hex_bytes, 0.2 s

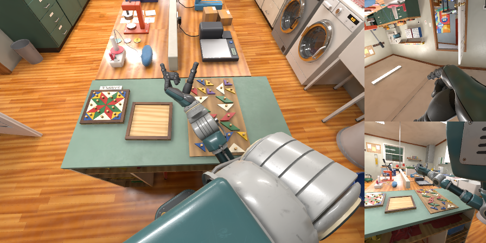R -14 341 407, 4 -63 78, -95 21 21, 72, tips 15 -12 123, 15 105 124, 6 43 74, -10 40 66, -21 39 60. Base. Head -32 60. Camera 695, 0 87 49, 100 0 0

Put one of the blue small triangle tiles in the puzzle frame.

B9E641731885D07924402800800800800800800800800800800800800800800800800800800800800
